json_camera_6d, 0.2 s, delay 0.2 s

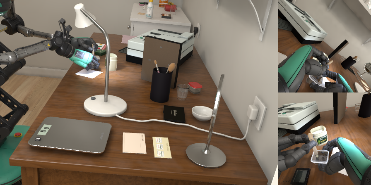R -235 -136 1510, 16 38 91, 95 18 -25, 32, tips 15 21 124, 24 67 125, 7 68 125, -10 43 56, -22 42 51. L -228 -213 1500, 51 52 -68, -85 22 -47, 0, tips 15 -42 124, 24 -53 125, 7 -54 125, -11 -43 56, -22 -42 51. Base. Camera 529, 9 -91 -41
{"right": {"position": [-0.235, -0.136, 1.510], "rotation": [0.261, -0.905, 0.336, 0.951, 0.182, -0.249], "gripper": 0.032, "thumb": [0.015, 0.021, 0.124], "index": [0.024, 0.067, 0.125], "middle": [0.007, 0.068, 0.125], "ring": [-0.010, 0.043, 0.056], "little": [-0.022, 0.042, 0.051]}, "left": {"position": [-0.228, -0.213, 1.500], "rotation": [0.099, -0.823, -0.560, -0.852, 0.220, -0.475], "gripper": 0.000, "thumb": [0.015, -0.042, 0.124], "index": [0.024, -0.053, 0.125], "middle": [0.007, -0.054, 0.125], "ring": [-0.011, -0.043, 0.056], "little": [-0.022, -0.042, 0.051]}, "base": [0.000, 0.000, 0.000]}

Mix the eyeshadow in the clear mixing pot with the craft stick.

{"right": {"position": [-0.235, -0.136, 1.510], "rotation": [0.260, -0.905, 0.336, 0.951, 0.181, -0.249], "gripper": 0.017, "thumb": [0.016, 0.042, 0.119], "index": [0.023, 0.058, 0.123], "middle": [0.006, 0.059, 0.121], "ring": [-0.010, 0.042, 0.056], "little": [-0.021, 0.042, 0.051]}, "left": {"position": [-0.228, -0.213, 1.500], "rotation": [0.099, -0.823, -0.560, -0.852, 0.220, -0.475], "gripper": 0.000, "thumb": [0.016, -0.058, 0.118], "index": [0.022, -0.045, 0.122], "middle": [0.006, -0.045, 0.120], "ring": [-0.011, -0.043, 0.056], "little": [-0.022, -0.042, 0.051]}, "base": [0.000, 0.000, 0.000]}
